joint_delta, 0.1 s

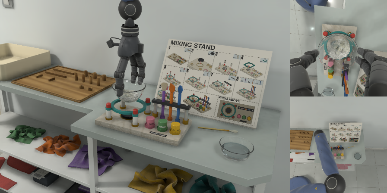R joints 111 52 -120 106 -74 8 117, 734 -388 151, 0 0 -100, 91 42 -1, 112, tips 0 -71 176, 15 63 178, -15 63 178. Torso joints 742. Base. Camera 133 -1138 518, 62 68 -40, 75 -66 3

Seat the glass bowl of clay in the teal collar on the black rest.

R501500500500499501500485t500517501i500485500m500488500 B500500500
